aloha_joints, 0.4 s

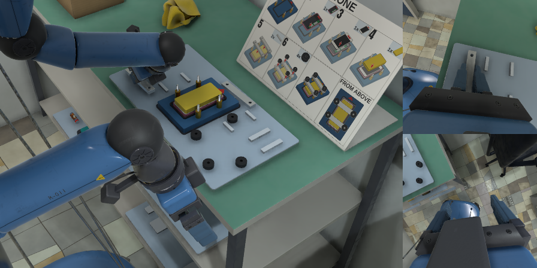R joints -13 -21 132 0 -88 -3, 369 -149 1025, 36 9 -93, 28 -96 2, 94. L joints 17 -8 84 -39 -89 -69, 273 419 859, -35 55 -76, 85 53 0, 19. Torso joints 845. Base. Camera 324 -647 1723, 8 69 -72, 100 -10 1
[0.293, -0.146, 1.464, -0.673, -1.549, -1.206, 0.20, -0.223, -0.374, 2.295, 0.004, -1.539, -0.059, 1.00, 0.845, 0.000, 0.000, 0.000]

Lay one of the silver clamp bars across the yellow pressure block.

[0.219, -0.116, 1.600, -0.662, -1.724, -1.250, 0.12, -0.222, -0.371, 2.293, 0.004, -1.540, -0.060, 1.00, 0.845, 0.000, 0.000, 0.000]
